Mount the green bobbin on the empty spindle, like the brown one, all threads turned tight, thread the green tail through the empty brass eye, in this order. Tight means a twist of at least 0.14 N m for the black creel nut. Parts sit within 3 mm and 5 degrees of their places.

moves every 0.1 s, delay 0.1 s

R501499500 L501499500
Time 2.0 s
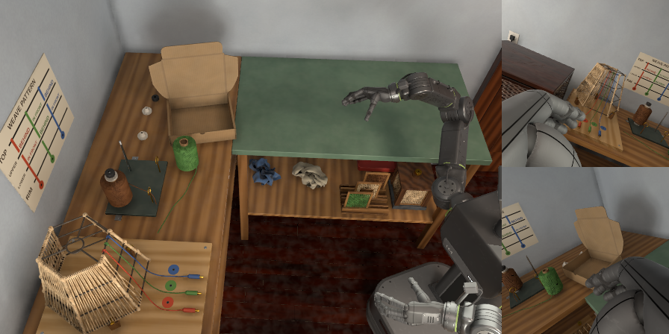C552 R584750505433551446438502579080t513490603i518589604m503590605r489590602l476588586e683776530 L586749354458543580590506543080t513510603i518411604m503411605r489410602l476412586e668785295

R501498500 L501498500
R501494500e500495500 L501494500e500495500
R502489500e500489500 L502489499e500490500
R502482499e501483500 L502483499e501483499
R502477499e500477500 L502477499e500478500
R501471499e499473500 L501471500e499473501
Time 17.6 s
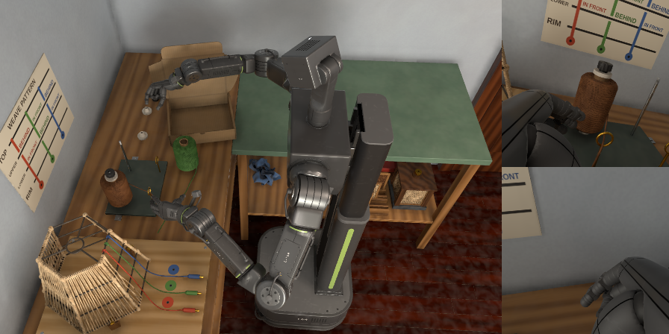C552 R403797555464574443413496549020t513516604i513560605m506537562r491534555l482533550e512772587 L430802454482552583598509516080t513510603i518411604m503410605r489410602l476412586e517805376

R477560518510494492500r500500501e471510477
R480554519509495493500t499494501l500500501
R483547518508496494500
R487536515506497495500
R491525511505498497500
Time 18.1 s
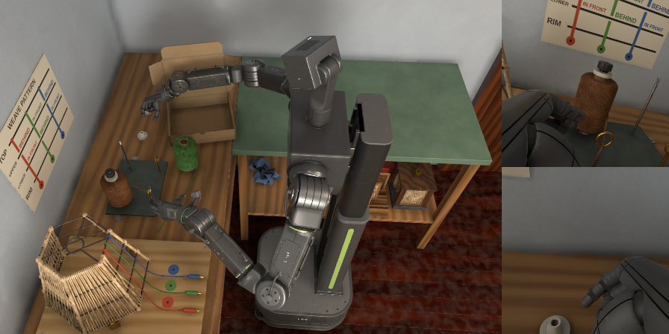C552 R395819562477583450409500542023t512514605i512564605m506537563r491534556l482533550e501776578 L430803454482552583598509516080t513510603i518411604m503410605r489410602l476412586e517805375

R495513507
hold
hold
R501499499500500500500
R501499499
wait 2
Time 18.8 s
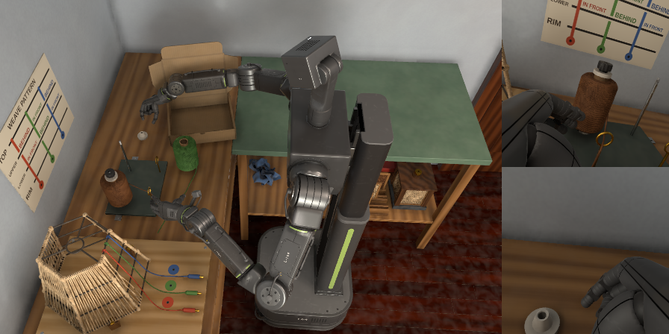C552 R393823564478585452409500541023t512514605i512564605m506537563r491534556l482533550e499777576 L430803454482552583598509516080t513510603i518411604m503410605r489410602l476412586e517805375

R499501497
R497504494
R492509489
R489513485
R488515483
R488516483
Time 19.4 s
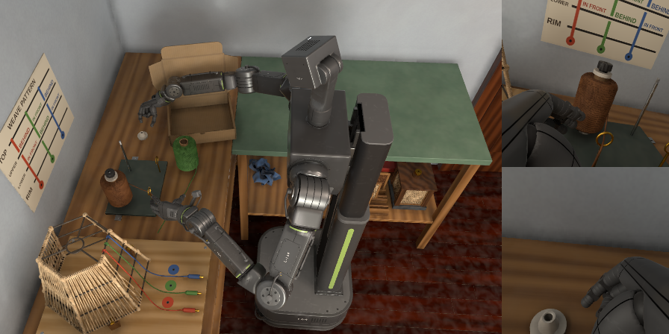C552 R390826560479585451409500541023t512514605i512564605m506537563r491534556l482533550e495778571 L430803454482552583598509516080t513510603i518411604m503410605r489410602l476412586e517805375

R491515485
R493514487t500504500i500497500
R496511491t500506500i500495500
R498508494i500495500
R500504497t500505500i500495500
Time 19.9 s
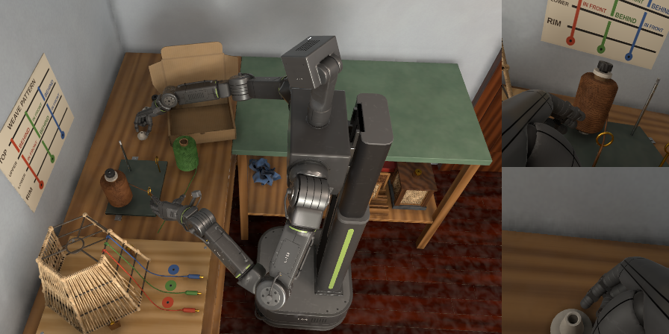C552 R386833555478585451409500541018t513518605i512561605m506537563r491534556l482533550e491780564 L430803454482552583598509516080t513510603i518411604m503410605r489410602l476412586e517805375

Rt500504500i500495500
R501501498t500500499i500499500
Rt500506499i501494499m500500499r500500499l501500499
Rt501512497i502488497m500500497r500500497l501500498
Rt501516496i502484495
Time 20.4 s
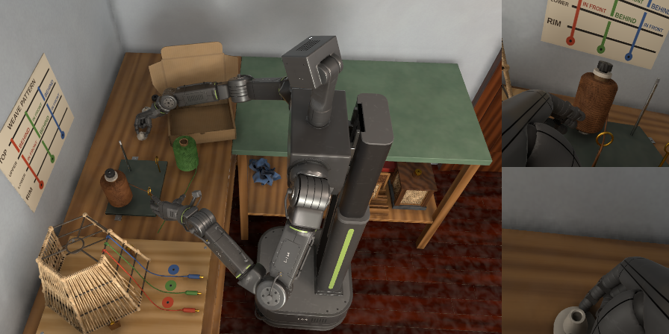C552 R386833554478585452409500541015t513520604i513559606m506537563r491534556l482533550e490780563 L430802454482552583598509516080t513510603i518411604m503410605r489410602l476412586e517804375

Rm500500497l501500498
Rm500500497r500500498l500500498
Ri502485496r500500498
Rm500500497r500500498l500500498
hold
Rm500500497r500500498l500501498
R501499500
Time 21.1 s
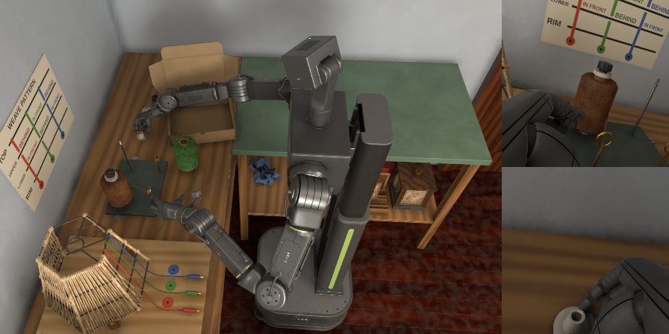C552 R386833554478585452409500541015t513520605i512558605m506537555r492534551l482533545e490780563 L430802454482552583598509516080t513510603i518411604m503410605r489410602l476412586e517805375

R501496500
R501490498m500501498r500501498l500501498
R502481495500499500500t501514497i502487497
R502471488500497500500t501509498i501492498
R502461481500495500500t501507498i501493498r500501499
R501454473500493500500t501508498i501492498m500500501r500501500l500500501
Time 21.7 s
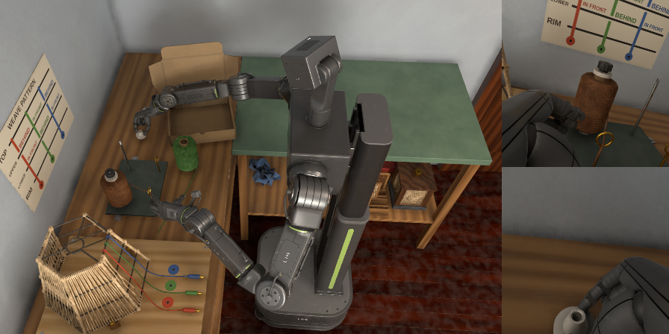C552 R386827552479585451408500539015t513520605i513558605m506538553r492535548l482535543e491778566 L430802454482552583598509516080t513510603i518411604m503410605r489410602l476412586e517805375

R500449465500491500500t501509498i501491498e494482506
R500447461500489500500t500508498i501493498r500501500l501500500e491480502
R500446458500489500500t500507498i501494498m500500499l500500499
R500445457500489500500t499497502i499502502m499499509r500498508l501498506
R500445457499489500500t499497503r500498508
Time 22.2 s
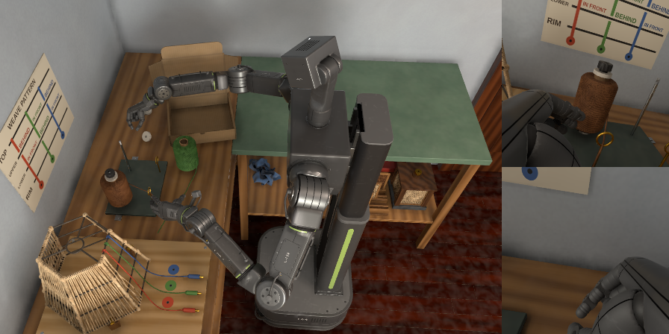C552 R386808539485585450404500528000t513531602i514548603m506538553r492536548l482535543e490772568 L430802454482552583598509516080t513510603i518411604m503410605r489410602l476412586e517805375

R500455465499490500500t499498502i499502502
R501472479t500503501i500497501l500500502
Rt500505500i500496500
Rt500505500i501494500
Rt500506500i501494500
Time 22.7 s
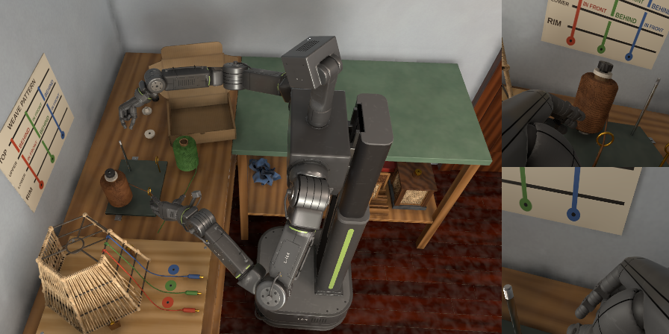C552 R386793527491585448401500517000t512531605i513548606m505537562r492534556l482533550e485766565 L430803454482552583598509516080t513510603i518411604m503410605r489410602l476412586e517805375

Rt500505500i501495500
Rt501505498i501494498
Rt501511496i502488496m501500498r500500498l500500498
Rt501509497i501492497m501500497
Rt500506499i500496499r500500497l500500498
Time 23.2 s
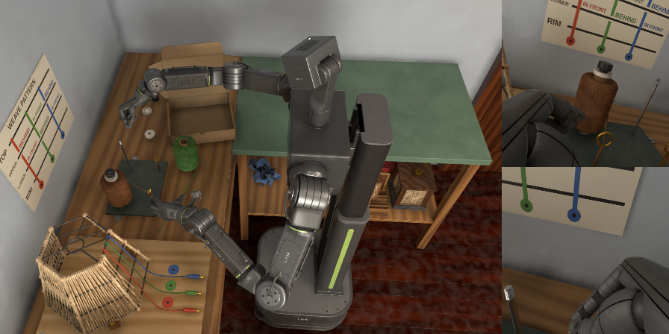C552 R386793527491585447401500517000t512534605i515542605m505537561r492534555l482533549e485766565 L430803454482552583598509516080t513510603i518411604m503410605r489410602l476412586e517805375

Rt501504499i500499500m500500498
Rt500503499i500501500m499500500r500500499
Rt501505498i501498499m500500501r500500501l500500501
Rt501506498i501496499
Rt501505498i501498499
Ri500498499
Rt501506498i500497499r500500499
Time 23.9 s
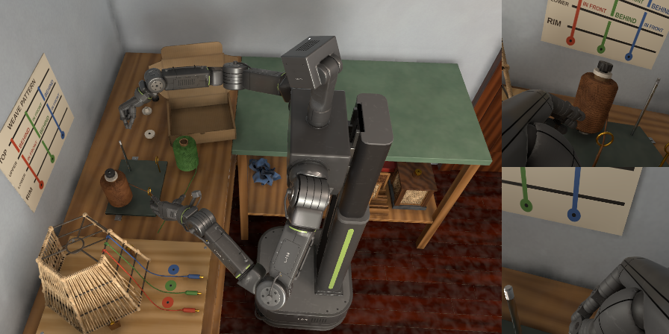C552 R386793527491585447401500517000t512533605i515542605m506537560r492534554l482533548e485766565 L430803454482552583598509516080t513510603i518411604m503410605r489410602l476412586e517805375

Rt501504499i500499500
Rr499500500
Rt501507498i501497499m500500499l500500499
R502500502t500504498i500498499
R504503506501501500500t500493500i499508501m500500501r500500501l501500501
R506509513502502500500t500482500i498519500m500500502r501500502
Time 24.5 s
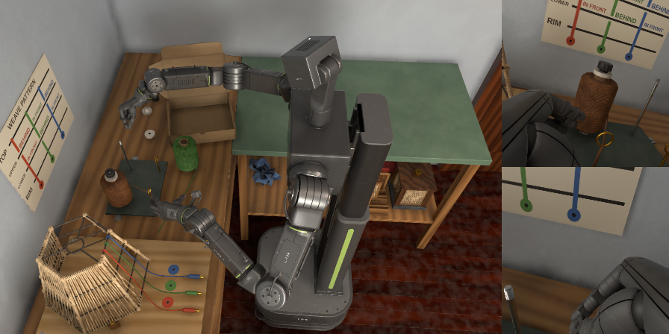C552 R386793527491585447401500517000t512535604i515543606m506537560r491534553l482533548e485766566 L430803454482552583598509516080t513510603i518411604m503410605r489410602l476412586e517805375

R509515521502502500500t500479500i498521500m500500503
R511521529503503499500t500485500r500500501l500500501
R514526536504504499500t500493500
R516530541505505499500i500501500
R517532543505505499500
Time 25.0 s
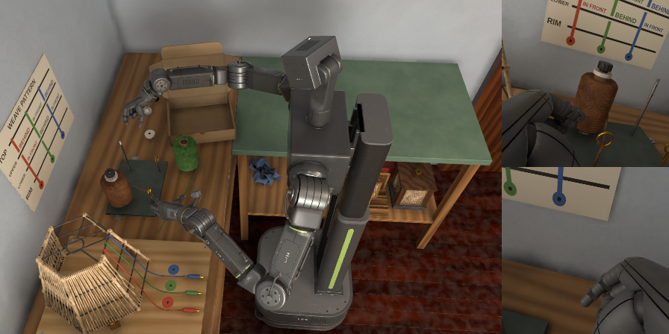C552 R389799536490586451402500521024t512514604i513565606m506537563r492534555l482533550e490769570 L430803454482552583598509516080t513510603i518411604m503410605r489410602l476412586e517805375

R517532544505505499500t500501500
R517532544505505499500t501501500i500499500
R516531542504505499500
R515528538504504499500
R512522531503503499500
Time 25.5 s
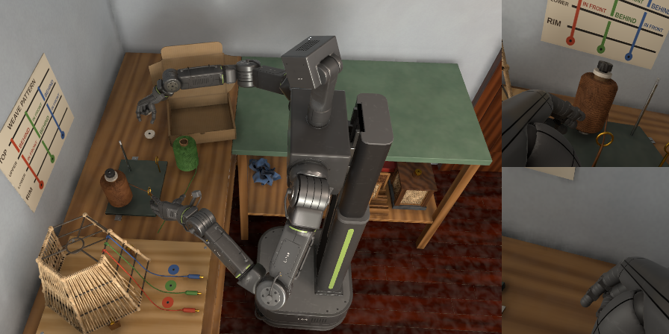C552 R395813554488590458404500528024t513514604i513564606m506537563r492534555l482533550e498773577 L430803454482552583598509516080t513510603i518411604m503410605r489410602l476412586e517805375

R509516522503503499500
R506510514
R504505507
hold
hold
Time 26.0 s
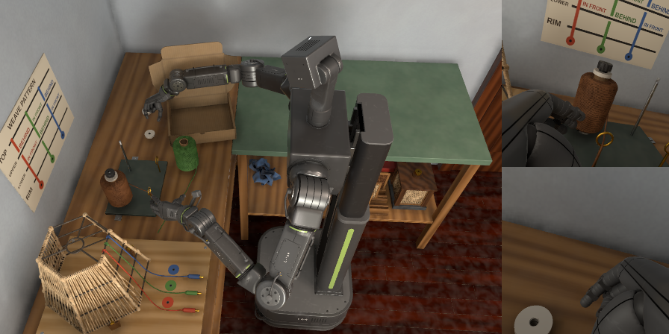C552 R399820564487591461405500531024t513514604i513564606m506537563r492534555l482533550e502775579 L430803454482552583598509516080t513510603i518411604m503410605r489410602l476412586e517805375

hold
R499499498
R497500497
R495501496
R494501496
R494501496
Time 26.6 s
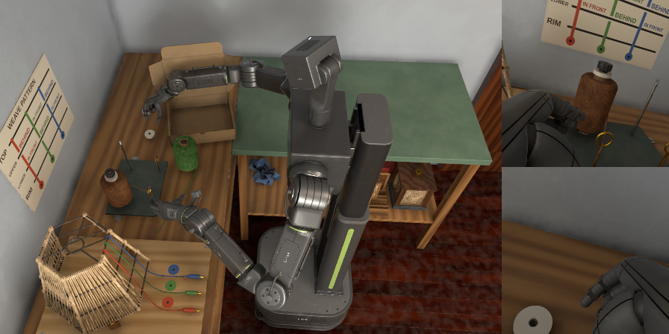C552 R397821564488591461405500531024t513514604i513564606m506537563r492534555l482533550e500775578 L430803454482552583598509516080t513510603i518411604m503410605r489410602l476412586e517805375

R494501496
hold
hold
R501499499501500500500
hold
